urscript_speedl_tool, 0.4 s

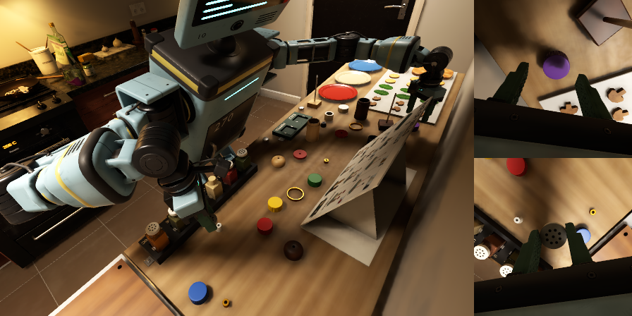R -107 441 338, 23 97 5, 25 -1 -97, 34. L 638 566 860, 1 100 -1, -24 1 97, 65. Base. Camera 1479, -7 64 77, 99 10 0

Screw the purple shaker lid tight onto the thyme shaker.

speedl(in_tool([-0.002, 0.000, -0.001, 0.00, 0.00, 0.00]), a=5) # right
rq_move(195) # right
speedl(in_tool([0.001, 0.001, 0.038, 0.00, 0.00, 0.00]), a=5) # left
rq_move(105) # left
set_base([0.000, 0.000, 0.000])
